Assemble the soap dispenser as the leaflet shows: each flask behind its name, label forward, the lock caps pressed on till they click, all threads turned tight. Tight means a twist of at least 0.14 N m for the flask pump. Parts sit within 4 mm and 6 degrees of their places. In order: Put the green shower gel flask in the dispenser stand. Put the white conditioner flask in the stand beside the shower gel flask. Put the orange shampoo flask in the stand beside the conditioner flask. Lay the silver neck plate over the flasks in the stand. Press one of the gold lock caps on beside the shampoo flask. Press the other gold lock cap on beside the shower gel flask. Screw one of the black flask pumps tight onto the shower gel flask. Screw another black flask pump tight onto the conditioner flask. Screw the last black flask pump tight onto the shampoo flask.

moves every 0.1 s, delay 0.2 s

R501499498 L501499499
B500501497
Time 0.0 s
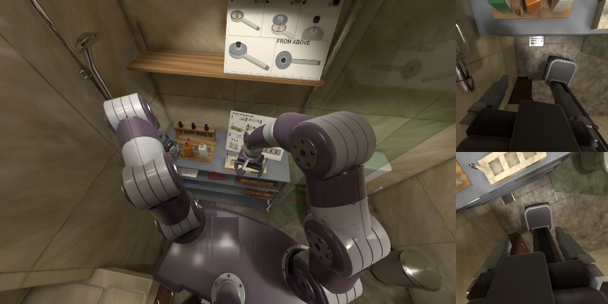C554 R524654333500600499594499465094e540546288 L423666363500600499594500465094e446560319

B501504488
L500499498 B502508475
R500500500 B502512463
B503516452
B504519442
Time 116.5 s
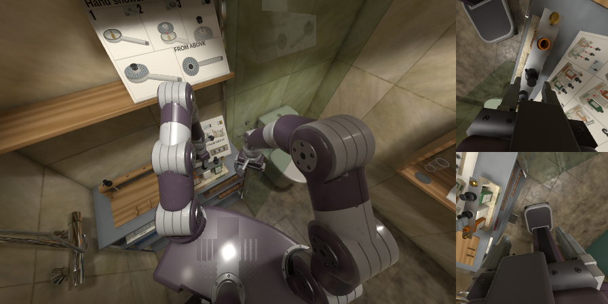C554 R524655332500600499594499465094e540547287 L466687365500600500427500569045e466564342

L501517499500470500500
L501525499501481500500
L500524499500491500500
L500518498
L500509498
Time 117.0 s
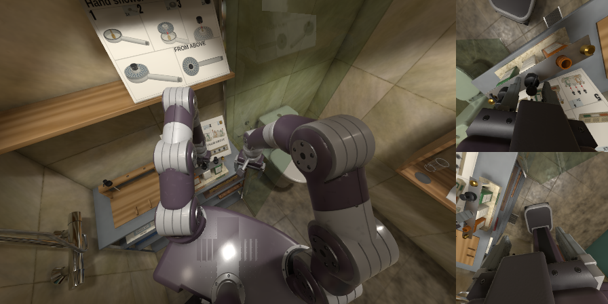C554 R524655332500600499594499465094e540547287 L466697365500600500401500516045e466573347

L501502498501501500460
L501499498500501500460
L501499499500500500460
hold
hold
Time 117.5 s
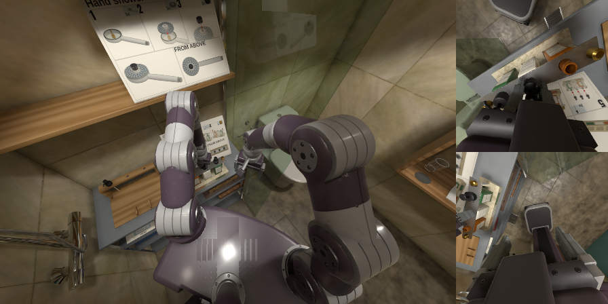C554 R524655332500600499594499465094e540547287 L466700365500600500401500516032e466575348

hold
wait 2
L500500498500516500500
L500501498501533501500
L500501498501546501500
L500501499500553500500
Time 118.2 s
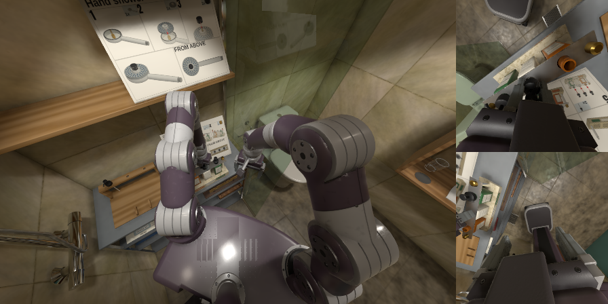C554 R524655332500600499594499465094e540547287 L466700365500600500408500538032e466575348

L500501499500556500500
L500501499500557501500
L500501499500557501500
L500501499500557501500
L500501499500557500500
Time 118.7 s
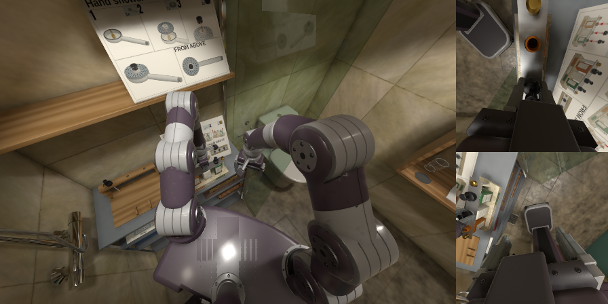C554 R524655333500600499594499465094e540548287 L466700365500600500483500598032e466575348

L500501499500558500500
L500501499500558500500
L501501499500557501500
L501501498500557501500
L501501498500557500500
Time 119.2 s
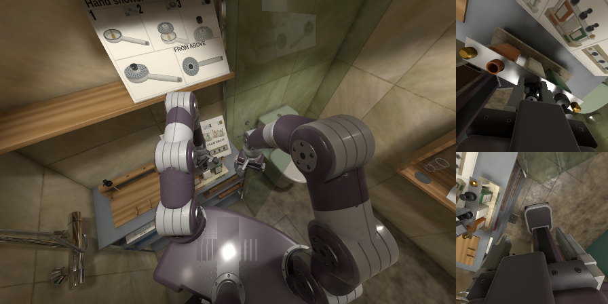C554 R524655333500600499594499465094e540547287 L466700365500600500576500565032e466576348

L500501498500557500500
L500501498500558501500
L501501498500558501500
L500501498500557501500
L500501498500557500500
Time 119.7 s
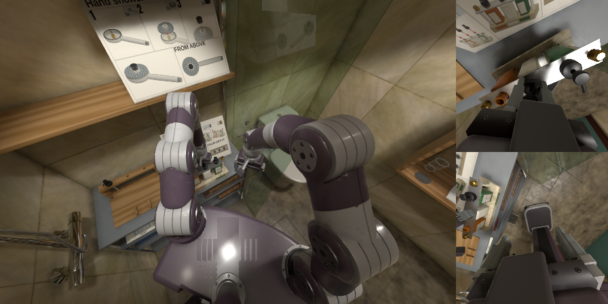C554 R524655333500600499594499465094e540547287 L466700365500600499594500466032e466576348

L500501498500557500500
L500501498501557501500
L500501498501557501500
L500501498500558501500
L500501499500558501500
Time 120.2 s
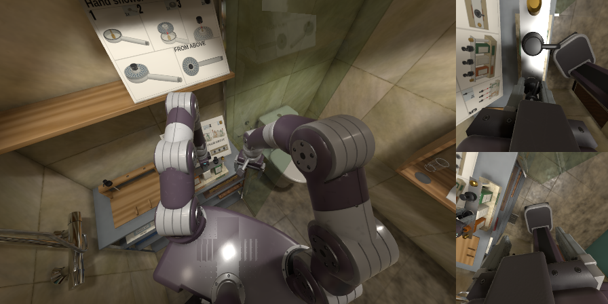C554 R524655333500600499594499465094e540547287 L466700365500600500518500402032e466576348

L500501498500557500500
L500501498501556500500
L500501498501551500500
L500501499500544501500
L500500499500532500500
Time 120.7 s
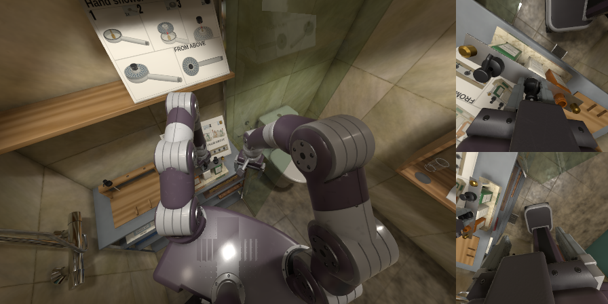C554 R524655333500600499594499465094e540547287 L466700365500600500427500432032e466576348

L500500498500522500500
L500500498500512500500
hold
hold
hold
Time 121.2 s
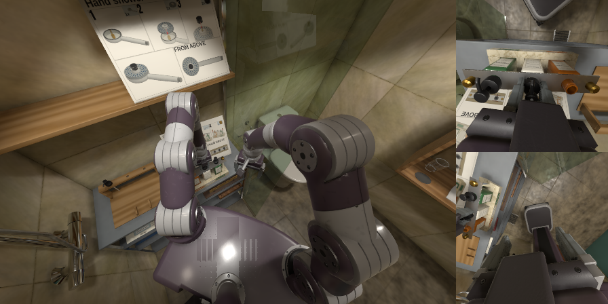C554 R524655332500600499594499465094e540547287 L466700365500600500408500460032e466576347

L501500498500500500513
hold
hold
L500499499
hold
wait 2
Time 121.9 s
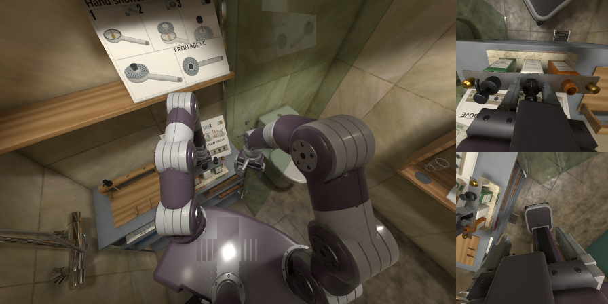C554 R524655332500600499594499465094e540547287 L466701364500600500408500460045e466576348

L501489499
L501478499
L501469499
L499465498500497500500
L493469496501485499500
L487476495502472498513
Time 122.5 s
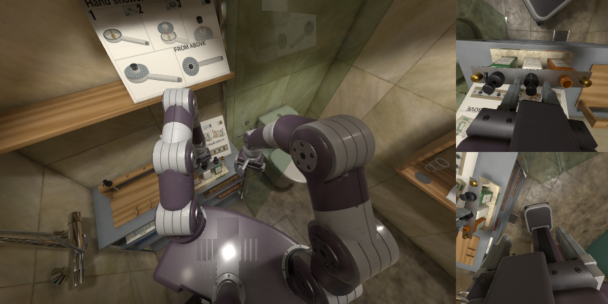C554 R524655332500600499594499465094e540547287 L466693364500600500408500460045e467569344

L481484494502463498500
L475488493502458497500
Re500501500 L466491490503456497500e473491492
L456493486503457497500
L446496482503459497500
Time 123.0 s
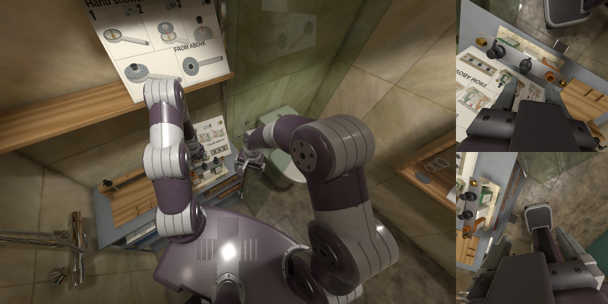C554 R524655333500600499594499465094e540547287 L458682362502600504440505420058e460559336

L439498480503461498500
L435499479503464499500
L435500478503467499500
L435501478502470499500
L435502479502472500500
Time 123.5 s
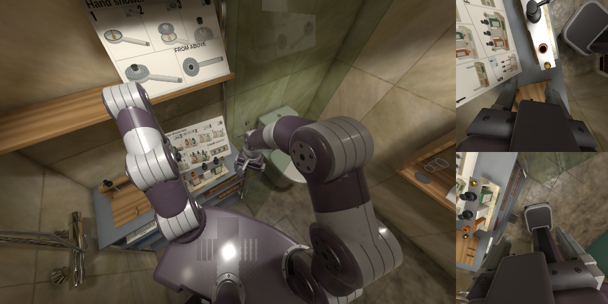C554 R524655333500600499594499465094e541548287 L426680354502599513516512402058e436558325

L434503480502474501500
L434503480502475500500
L434502480502476500500
L435502480502477500500
L435503480502478501500
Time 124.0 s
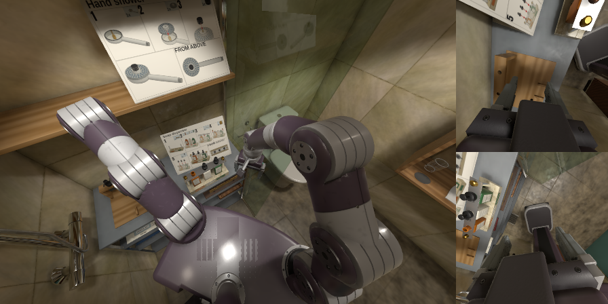C554 R524655333500600499594499465094e541548287 L395681346497599517558515420058e420562317

L435504481502478501500
L434505482503476500500
L434506484504473499500
L436510487505469498500
L442514491506464497500
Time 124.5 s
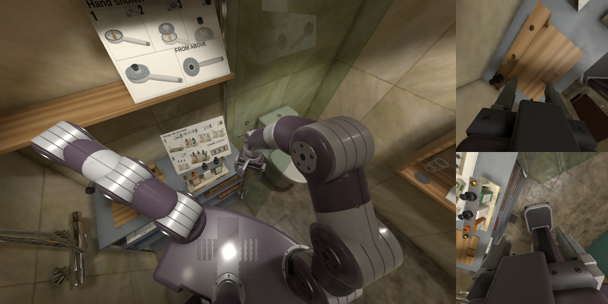C554 R525655333500600499594499465094e541548287 L361684336492598518586516452058e404573307

L457518499508460495500
L473522508509459495500
L484526516509460494500
L489528521509464494500
L491524521506476496500
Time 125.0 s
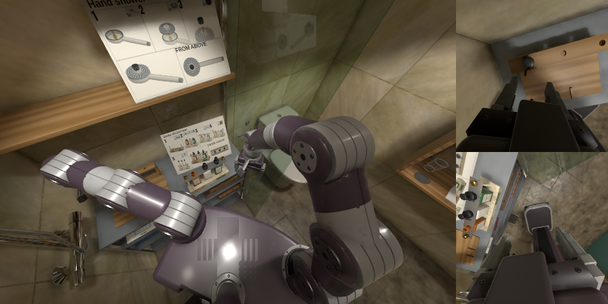C554 R525655333500600500594499465094e541548287 L334694335486596523596508526058e394597304

L492519518503488498500
L495510510502495500500
L500503503501499501500
hold
hold
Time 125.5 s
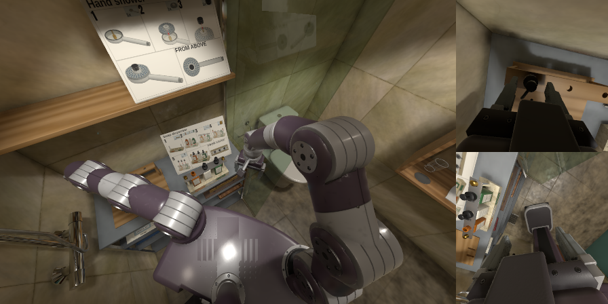C554 R525655332500600499594499465094e541548287 L329703343484595525583499555058e394611307

hold
hold
L501500501
hold
hold
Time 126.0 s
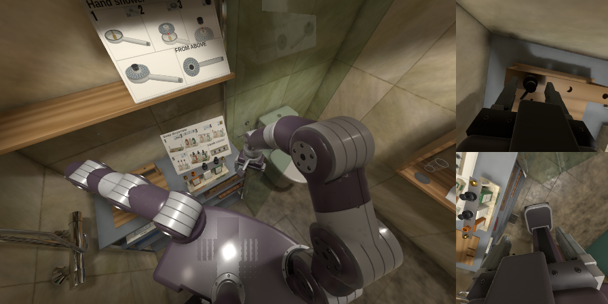C554 R525655333500600499594499465094e541548287 L329703344484595525584500554058e393611307

hold
L500507499500499500500
L499514498500498500460
L500511498500498500460
L500503499500499501460
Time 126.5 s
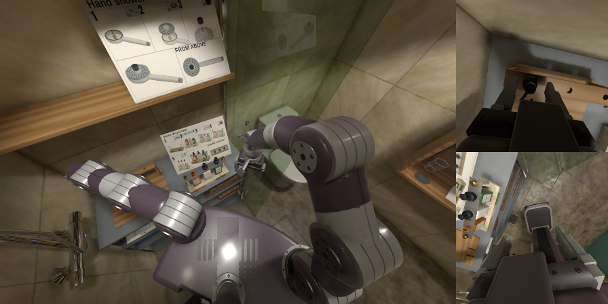C554 R525655333500600499594499465094e541548287 L329706344484596525583499555058e393616307

L501500499500500500490
L502500499500500500490
L501500499500500500490
hold
hold
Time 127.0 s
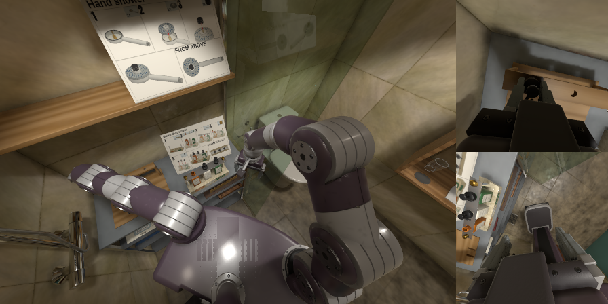C554 R525655333500600499594499465094e541548287 L328708344483595525583500556032e393617307

hold
hold
L502490499502501504500
L503478498504501507500
L505464497505501509500
L509457495504501508500
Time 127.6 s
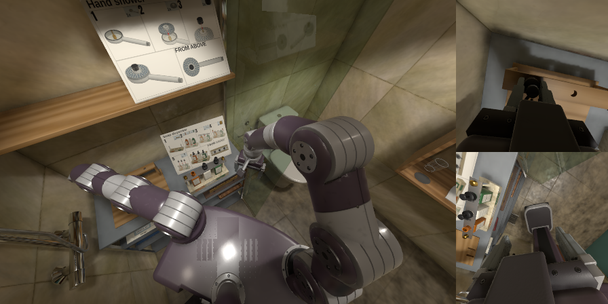C554 R525655333501600499594499465094e541548287 L329705344480594527583502555032e394609307

L510453494502500506500
L510454495500500503500
L515456497496502502500
L524459498491503502500
L540467501489504502500
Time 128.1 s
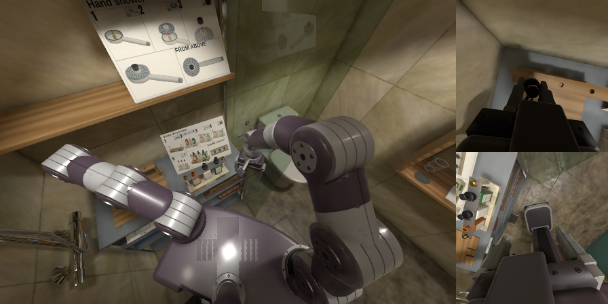C554 R525655333501600499594499465094e541548287 L332686342470590531583509555032e397587305

L555477504489505502500
L564484507493505501500
L566487509497505499500
L566489509500504497500
L566490509501504496500
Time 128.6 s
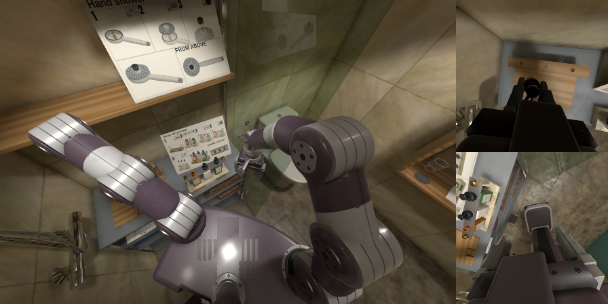C554 R525655332501600499594499465094e541548287 L358670343467592520586521546032e415560310

L566491510501504496500
L567492511501504496500
L569493512501505496500
L570493513502505495500
L570493513502504494500
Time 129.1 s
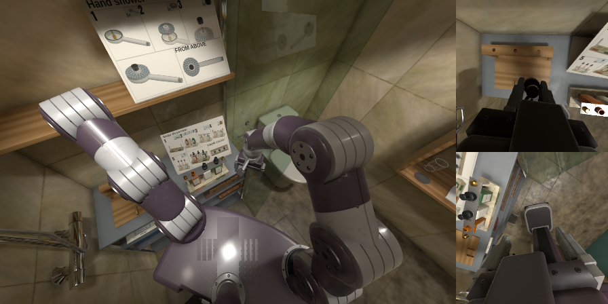C554 R524655333501600499594499465094e541548287 L392665347473593524590515540032e432549312

L570493514503505494500
L572495514502505494500
L572497513502506493500
L569501511501507493500
L564505509500508494500
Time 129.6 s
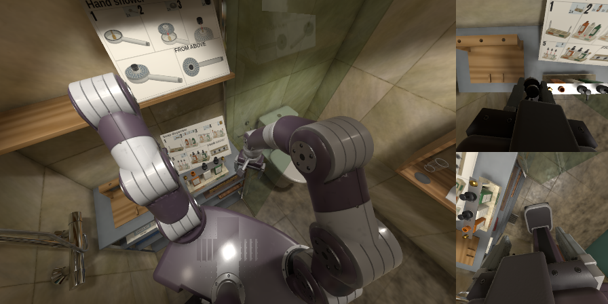C554 R524655333501600499594499465094e540548287 L423663352482594529594508534032e447545313

L547511505499508495500
L529514503499507497500
L514510502
hold
hold
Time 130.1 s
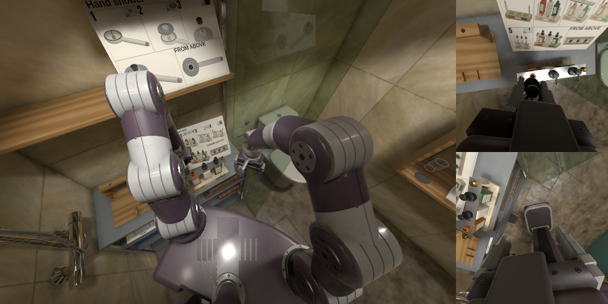C554 R524655333500600499594499465094e540548287 L449668355493595529598501521032e458547319

hold
hold
hold
L502504498
L502510497
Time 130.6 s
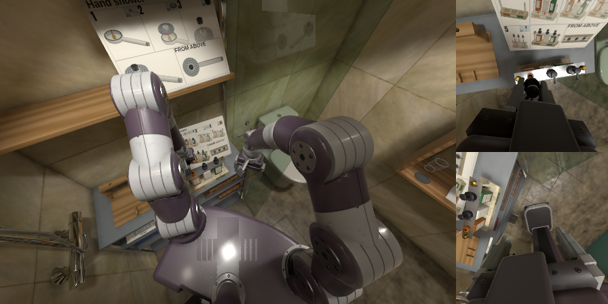C554 R524655333500600499594499465094e540548287 L449668355493595530598500521032e458547319

Re500501500 L501516497501499500500e496512518
L501521498501495500500
L501527498500484500500
L501531498500473500500
L501531497500465500500
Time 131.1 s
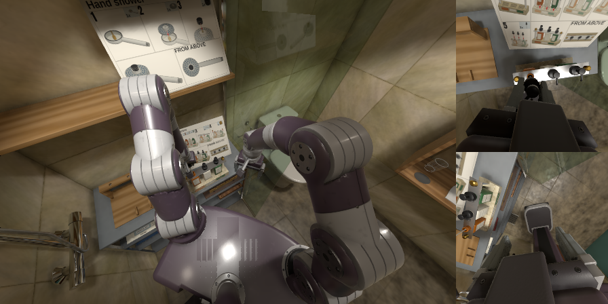C554 R524656333501600499594499465094e540549287 L450675355493595530597500524032e457552326

L501529497500461501500
L501524498501463501500
L501519498501468500500
L501511497500479500500
L501505498500489500500
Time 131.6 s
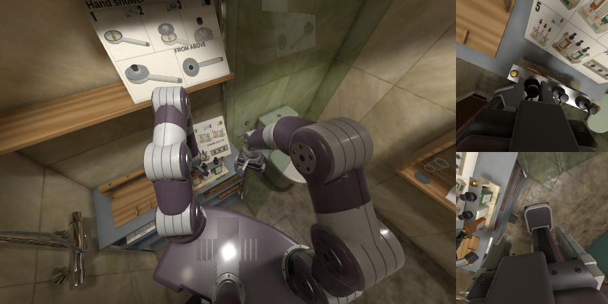C554 R524656332500600499594499465094e540549287 L449692355475595519562501579032e465569341

L501501498500495500500
hold
hold
hold
hold
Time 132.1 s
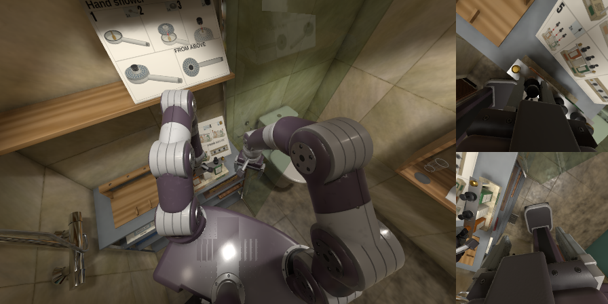C554 R524656333500600499594499465094e540549287 L450694354473595514548501588032e466571343

hold
L500498498
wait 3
L500503500
L499507501
L499509500
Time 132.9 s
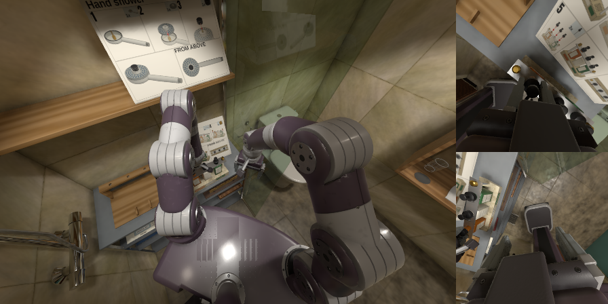C554 R524656333500600499594499465094e540549287 L449694354473595514548501588032e466570343

L500508499
L501505499
L501501498
hold
hold
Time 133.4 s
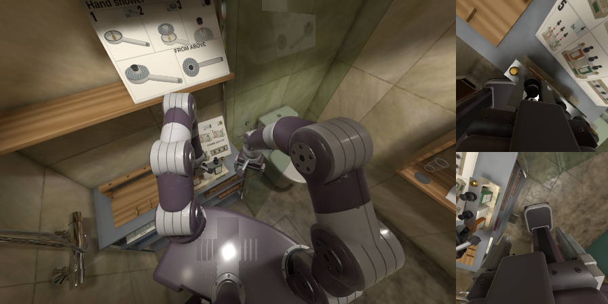C554 R524656333500600499594499465094e540549287 L449698355472595515548501588032e465574345

L500501499500513499500
L500501498500526499500
L500501498500536500500
Re500501500 L500501499500541500500e479502498
L500501499499544500500
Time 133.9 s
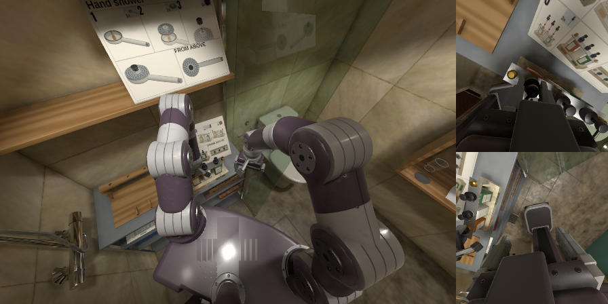C554 R524656333500600499594499465094e540549287 L449698355479595523573500568032e461574343

L500501498500543501500
L500501498500537501500
L500501498500528501500
L499501498500516501500
hold
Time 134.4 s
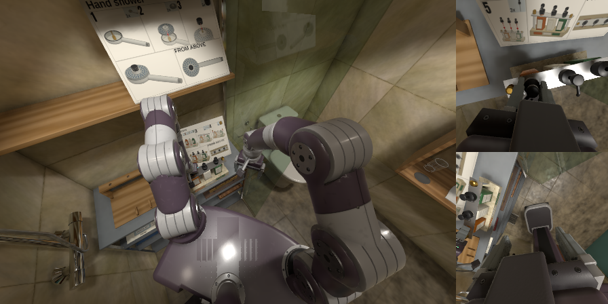C554 R524656333500600499594499465094e540549287 L450698355498595531599499510032e451575341

hold
hold
L500501498499500501513
hold
hold
hold
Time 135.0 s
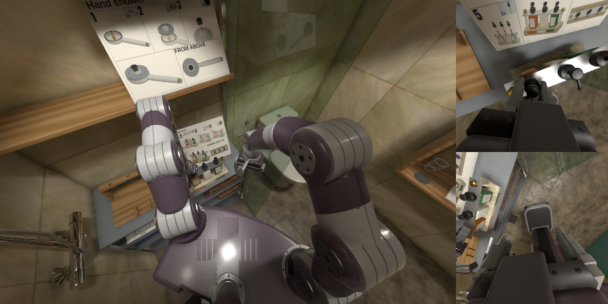C554 R524656333500600499594499465094e540549287 L449699355501595530600499501045e448575341

L500491499498500502500
L499480500495500505500
L500471501491500505500
L502467501486500500500
L503469499484497496500
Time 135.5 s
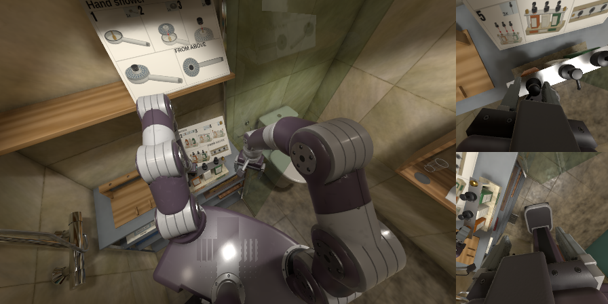C554 R524656332501600499594499465094e541549287 L449695355497596527600503501045e451571339

L501475497483493496500
L500484496487484496500
L500492497493472497500
L501497499498459498500
L501499498500449499500
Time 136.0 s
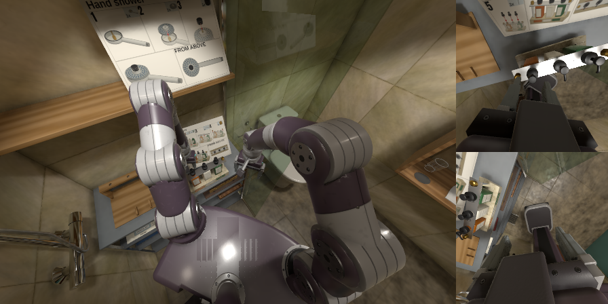C554 R524656333500600499594499465094e540549287 L449682355499600502599500512045e454558334

L501499498500444500500
L501499498500442500500
L501499499500442500500
L500499499501442499500
L500499499501442499500
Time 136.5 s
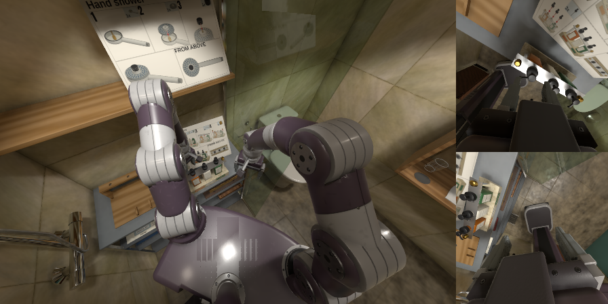C554 R524656333500600499594499465094e540549287 L449682355500600500551500586045e454558333

L501499499500442500500
L501499499500442500500
L501499499501442500500
L500499499501442499500
L500499498500442499500
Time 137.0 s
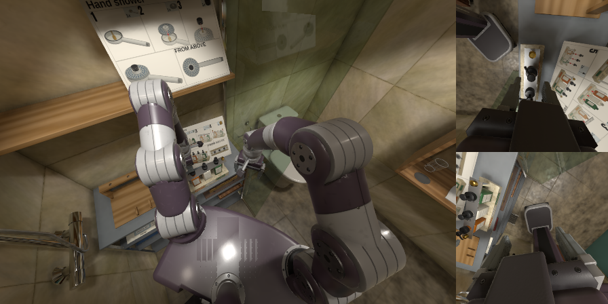C554 R524656333500600499594499465094e540549287 L449682355500600500440500580045e455558333

L501499498500447500500
L501499499500457500500
L501499499500472500500
L500499499500487500500
hold
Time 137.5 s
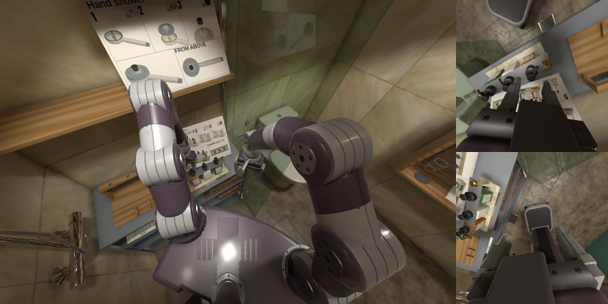C554 R524656333500600499594499465094e540549287 L449682355500600500400500506045e455558333

hold
L501499498
R501501499e500501501 L501501498e500502500
R501508499e499507502 L501507499e500508502
R501516498e499512504 L501515499e499515505
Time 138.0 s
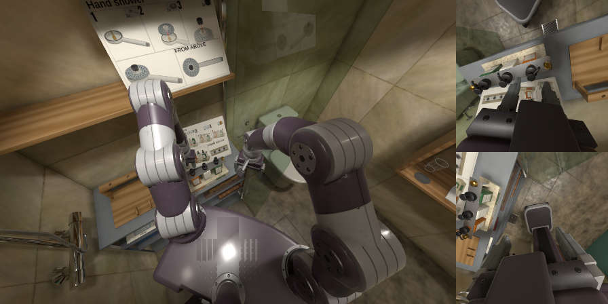C554 R524656333500600499594499465094e540549287 L449682355500600500400500495045e454559333

R500514498e499512502 L501513499e499514503
R500509499e500510500 L500510498e500510500
R501508499e500510500 L500508498e500510499
R501510498e500510500 L501509498e500511500
R501510498e500510501 L501509499e500510501
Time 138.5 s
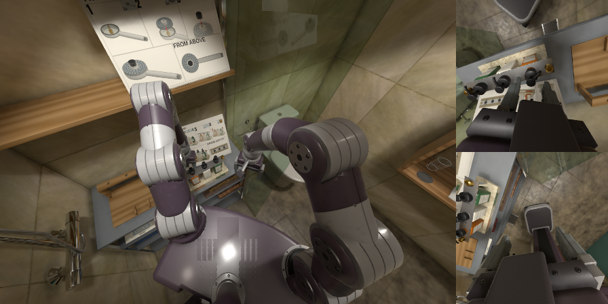C554 R524657333500600499594499465094e540550288 L449684354500600500400500495045e454560334

R501508498e500509500 L501508499e500509500
R500508499e500509500 L500508499e500509500
R500508499e500510500 L500508499e500509500
R501509498e500510500 L501508498e500509500
R501505498e501508499 L501505498e501507498
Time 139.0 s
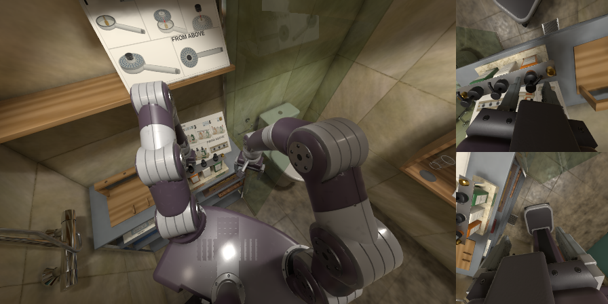C554 R524658333500600499594499465094e540550288 L449684355500600500400500495045e454560334

Re501506497 Le501504496
hold
hold
hold
L501505500
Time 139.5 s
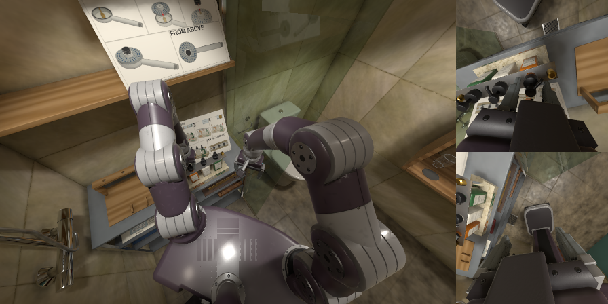C554 R524656333500600499594499465094e540549287 L449682355500600500400500495045e454559333

L502510500
R501500499 L502510499499500500500
L501506499
L500503499
hold
